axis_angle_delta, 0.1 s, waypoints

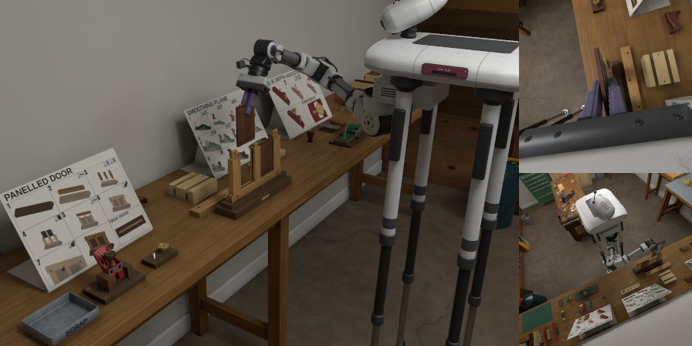R 603 322 355, 1 55 -84, 100 -1 0, 11. Base. Camera -450 1820 931, 51 -76 -41, -83 -55 0

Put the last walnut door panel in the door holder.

position: -0.1 0.0 -0.9; rotation: -0.35 0.28 0.89 0.5; gripper: 0.0
base: 0.0 0.0 0.0
